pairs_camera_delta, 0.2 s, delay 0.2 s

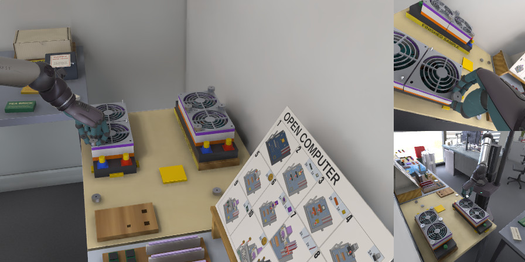R -296 25 1331, -3 84 54, 100 1 5, 16, tips 15 31 125, 24 61 126, 6 63 125, -10 43 56, -22 42 51. Base. Camera 848, 2 -84 -54

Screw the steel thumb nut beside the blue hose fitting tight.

position x=+1 y=-1 z=+0 rotation rx=-1.6 ry=+46.3 rz=+29.1 grip=-15 thumb thumb_x=+4 thumb_y=+21 thumb_z=-7 index index_x=-2 index_y=-11 index_z=-3 middle middle_x=+0 middle_y=-9 middle_z=-3 ring ring_x=+0 ring_y=+0 ring_z=-1 little little_x=+1 little_y=-1 little_z=+1 | base forward=+0 left=+0 turn_left=+0.0
